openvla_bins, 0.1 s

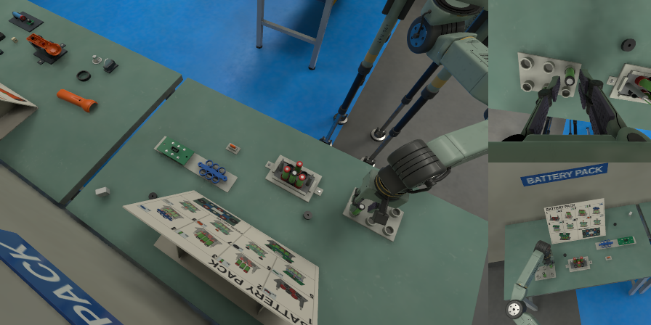R 318 113 685, 4 45 89, -93 -32 20, 33. Base. Camera 757, -3 -44 -90

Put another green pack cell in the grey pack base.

128 129 130 128 128 128 70 128 128 128
